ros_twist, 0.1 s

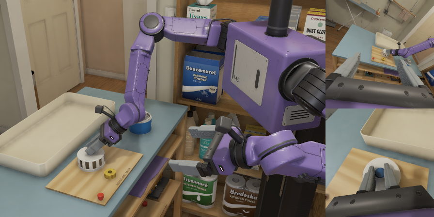R 610 -202 76, 73 -12 -67, -16 -99 0, 24. L 433 285 363, 60 -73 -33, -67 -68 29, 94. Base. Camera 679 895 805, -26 -85 -46, -96 29 2

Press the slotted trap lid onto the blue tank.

right_twist: {linear: {x: 0.003, y: -0.009, z: 0.080}, angular: {x: 0.00, y: 0.00, z: 0.00}}
right_gripper: {position: 0.000}
left_twist: {linear: {x: 0.000, y: 0.000, z: 0.000}, angular: {x: 0.00, y: 0.00, z: 0.00}}
left_gripper: {position: 0.094}
cmd_vel: {linear: {x: 0.000, y: 0.000}, angular: {z: 0.00}}
